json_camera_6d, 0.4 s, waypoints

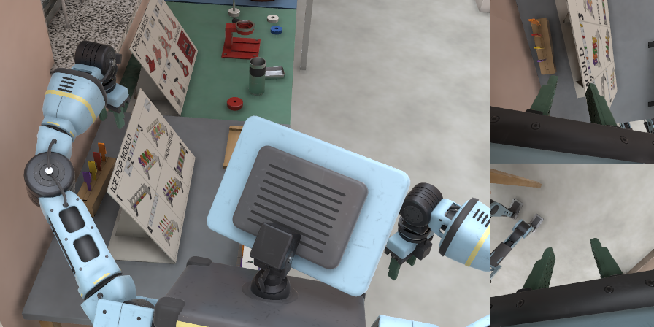R 360 237 1408, -1 73 68, 76 -43 48, 54. L -335 -112 1539, 0 60 80, 87 40 -30, 43. Base. Camera 1316, 2 -73 -68
{"right": {"position": [0.360, 0.237, 1.408], "rotation": [-0.648, -0.527, 0.550, 0.761, -0.434, 0.482], "gripper": 0.054}, "left": {"position": [-0.335, -0.112, 1.539], "rotation": [0.494, -0.698, 0.518, 0.869, 0.396, -0.296], "gripper": 0.043}, "base": [0.000, 0.000, 0.000]}

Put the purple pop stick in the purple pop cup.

{"right": {"position": [0.360, 0.237, 1.408], "rotation": [-0.649, -0.526, 0.550, 0.761, -0.434, 0.482], "gripper": 0.054}, "left": {"position": [-0.412, -0.125, 1.575], "rotation": [0.270, -0.799, 0.538, 0.963, 0.221, -0.155], "gripper": 0.043}, "base": [0.000, 0.000, 0.000]}
